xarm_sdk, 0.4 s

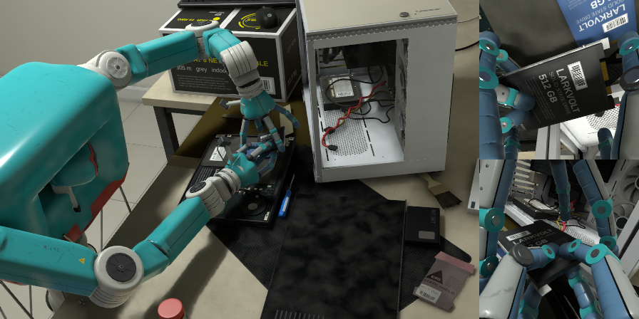R 436 317 99, 38 92 6, 82 -31 -48, 6, tips 0 -8 123, 9 0 122, 0 11 123, -11 0 123. L 428 356 105, 25 -2 -97, -66 73 -18, 126, tips 0 73 123, 73 0 123, 0 -73 123, -73 0 123. Camera 906 -751 936, -37 72 -59, 92 36 -14
right.set_servo_cartesian([435.8, 316.9, 99.1, -83.4, -60.8, -28.3])
right.set_gripper_position(42)
right.move_thumb(0.0, -8.3, 123.4)
right.move_index(8.8, 0.0, 122.1)
right.move_middle(0.0, 11.4, 123.4)
right.move_ring(-11.0, 0.0, 122.8)
left.set_servo_cartesian([427.5, 355.6, 104.6, -169.3, 10.0, -136.2])
left.set_gripper_position(850)
left.move_thumb(0.0, 73.1, 123.4)
left.move_index(73.2, 0.0, 123.4)
left.move_middle(0.0, -73.1, 123.0)
left.move_ring(-72.7, 0.0, 123.0)

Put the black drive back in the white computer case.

right.set_servo_cartesian([435.6, 316.8, 99.2, -83.3, -60.8, -28.4])
right.set_gripper_position(0)
right.move_thumb(-3.0, 12.7, 109.4)
right.move_index(-17.2, 2.0, 102.1)
right.move_middle(-6.0, -23.6, 91.4)
right.move_ring(20.0, 1.0, 98.8)
left.set_servo_cartesian([427.4, 355.0, 102.5, -169.3, 10.2, -136.3])
left.set_gripper_position(781)
left.move_thumb(0.0, 64.7, 123.5)
left.move_index(64.1, 0.0, 123.6)
left.move_middle(0.0, -65.6, 123.3)
left.move_ring(-62.0, 0.0, 123.3)
